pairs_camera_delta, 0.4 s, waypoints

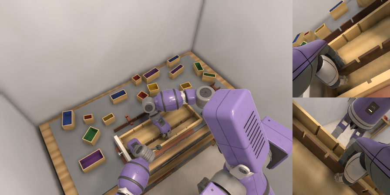R 103 203 1144, 2 59 80, 72 55 -43, 18, tips 15 30 124, 21 64 124, 4 62 124, -10 40 67. L -52 292 1080, 1 59 81, 57 66 -49, 20, tips 15 -29 124, 21 -63 125, 4 -65 125, -10 -40 66. Base. Camera 1104, 0 -58 -81

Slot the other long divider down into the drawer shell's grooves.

R: position x=+0 y=-8 z=-11 grip=+1 thumb thumb_x=+0 thumb_y=+0 thumb_z=+0 index index_x=+3 index_y=+1 index_z=+1 middle middle_x=+2 middle_y=+3 middle_z=+1 ring ring_x=+0 ring_y=+0 ring_z=+0 | L: position x=+0 y=-8 z=-10 grip=+1 thumb thumb_x=+0 thumb_y=+0 thumb_z=+1 index index_x=+2 index_y=-1 index_z=+0 middle middle_x=+2 middle_y=+0 middle_z=+0 ring ring_x=+0 ring_y=+1 ring_z=+0
